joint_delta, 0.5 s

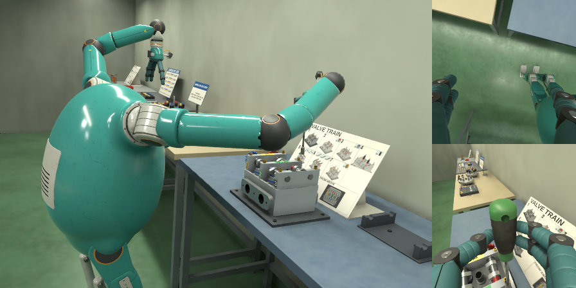R joints 75 73 -36 73 128 -64 46, 606 -263 1241, 47 79 -40, 86 -51 1, 25, tips 0 -21 145, 12 22 146, -12 22 146. L joints 166 97 -131 94 -60 110 -68, 337 429 1255, 0 0 -100, 0 -100 0, 126, tips 0 75 145, 12 -74 147, -12 -74 147. Torso joints 484. Base. Camera -417 -1158 1400, 56 79 -24, 82 -56 7

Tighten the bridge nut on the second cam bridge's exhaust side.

R608356491226530242304485t500528487i500477491m500476491 L499500500500500500500500 B500500500
